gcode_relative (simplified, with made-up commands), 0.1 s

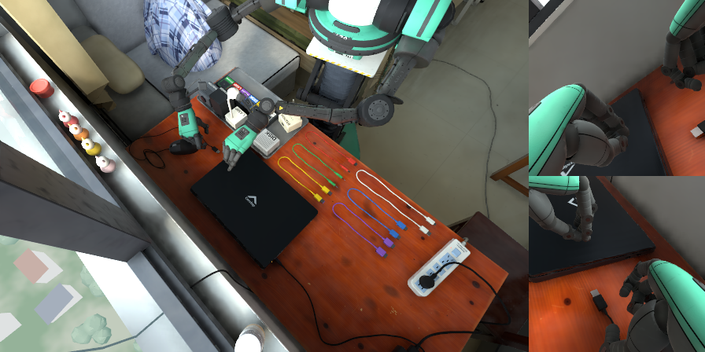R 578 -292 39, -17 33 -93, 88 47 0, 23, tips 16 21 106, 17 73 107, 6 43 74, -10 40 66, -22 39 60. L 613 -167 63, 41 -11 -90, -87 24 -43, 0, tips 15 -41 124, 21 -51 126, 4 -50 125, -12 -51 122, -28 -89 109. Base. Camera 917 175 878, -34 -23 -91, -49 87 -3

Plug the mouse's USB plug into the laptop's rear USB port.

T1 G91 G1 X0.5 Y2.2 Z-1.5 A0.0 B0.0 C-3.3 S18.4
T1 M100 (index) 0.2 -1.5 0.0
T2 G91 G1 X0.0 Y0.0 Z0.0 A0.0 B0.0 C0.0 S0.1
